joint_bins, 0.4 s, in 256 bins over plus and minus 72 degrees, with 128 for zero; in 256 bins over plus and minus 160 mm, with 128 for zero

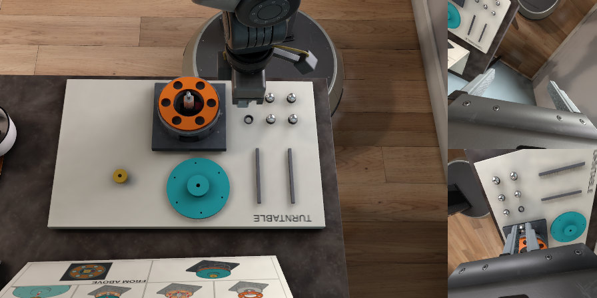R joints 99 33 -115 124 -69 -5 -80, 427 -223 863, 1 0 -100, 98 -19 1, 14. L joints 138 -4 -145 86 -32 52 -167, 566 80 1103, 0 0 -100, -17 98 0, 110. Torso joints 707. Camera 782 -359 1564, -35 11 -93, 21 98 3

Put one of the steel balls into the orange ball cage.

141 151 125 138 124 135 114 0 128 128 128 128 128 128 128 255 127
